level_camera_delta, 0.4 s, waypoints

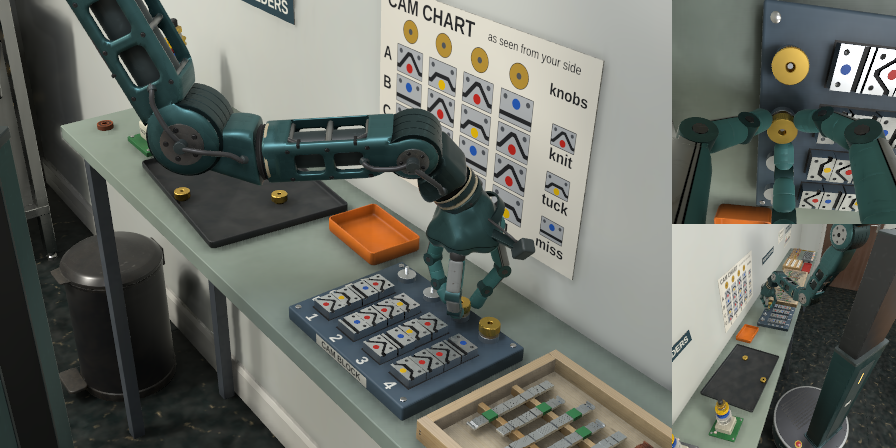R 155 679 971, 0 100 0, -98 0 -19, 24, tips 0 -21 152, 16 9 151, -18 10 152. Base. Camera 729, -1 50 87, 100 1 0

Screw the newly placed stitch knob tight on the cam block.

R499497500498414495506t500497499i503501500m498501499 B500500500
